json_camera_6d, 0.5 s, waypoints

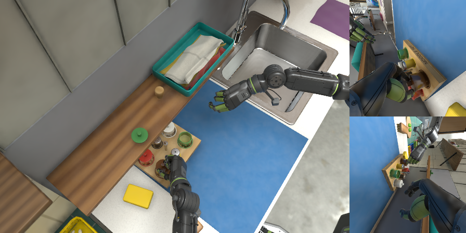R 161 -63 1017, -61 -7 79, -58 71 -39, 43, tips 15 18 125, 24 75 125, 6 76 125, -10 40 66, -21 39 60. L -42 183 985, -71 -4 70, -54 68 -50, 12, tips 15 -28 125, 15 -67 125, 7 -43 70, -10 -41 61, -21 -40 55. Base. Camera 1038, 0 -48 -88
{"right": {"position": [0.161, -0.063, 1.017], "rotation": [0.534, 0.698, 0.477, -0.583, 0.712, -0.390], "gripper": 0.043, "thumb": [0.015, 0.018, 0.125], "index": [0.024, 0.075, 0.125], "middle": [0.006, 0.076, 0.125], "ring": [-0.010, 0.040, 0.066], "little": [-0.021, 0.039, 0.060]}, "left": {"position": [-0.042, 0.183, 0.985], "rotation": [0.456, 0.737, 0.499, -0.539, 0.675, -0.504], "gripper": 0.012, "thumb": [0.015, -0.028, 0.125], "index": [0.015, -0.067, 0.125], "middle": [0.007, -0.043, 0.070], "ring": [-0.010, -0.041, 0.061], "little": [-0.021, -0.040, 0.055]}, "base": [0.000, 0.000, 0.000]}

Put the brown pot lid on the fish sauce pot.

{"right": {"position": [0.161, -0.063, 1.017], "rotation": [0.533, 0.699, 0.477, -0.583, 0.712, -0.391], "gripper": 0.043, "thumb": [0.015, 0.018, 0.125], "index": [0.024, 0.075, 0.125], "middle": [0.006, 0.076, 0.125], "ring": [-0.010, 0.040, 0.065], "little": [-0.021, 0.039, 0.060]}, "left": {"position": [-0.040, 0.176, 0.971], "rotation": [0.456, 0.738, 0.497, -0.539, 0.673, -0.505], "gripper": 0.020, "thumb": [0.015, -0.023, 0.125], "index": [0.015, -0.072, 0.126], "middle": [0.006, -0.043, 0.074], "ring": [-0.010, -0.041, 0.064], "little": [-0.021, -0.040, 0.058]}, "base": [0.000, 0.000, 0.000]}
